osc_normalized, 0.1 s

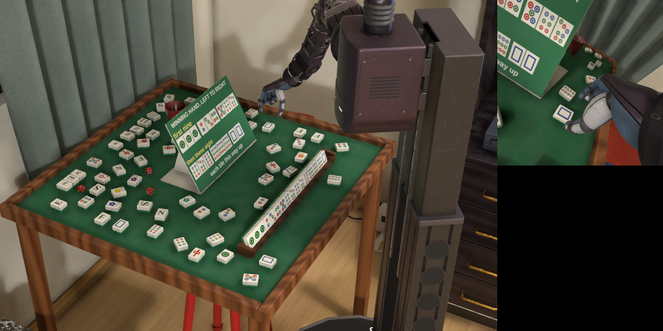R 199 -600 65, 13 22 -97, 85 -53 0, 32, tips 13 9 105, 12 70 106, 5 36 63, -8 34 56, -18 33 50. Base. Camera 476 1558 1367, -8 -82 -57, -100 10 0

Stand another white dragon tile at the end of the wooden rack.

[0.000, 0.000, 0.000, 0.000, 0.000, 0.000, 0.22, 0.000, 0.000, 0.000, 0.000, 0.000, 0.000, 0.000, 0.000, 0.000, 0.000, 0.000, 0.000, 0.000, 0.000, 0.000, 0.000, 0.000, 0.000]
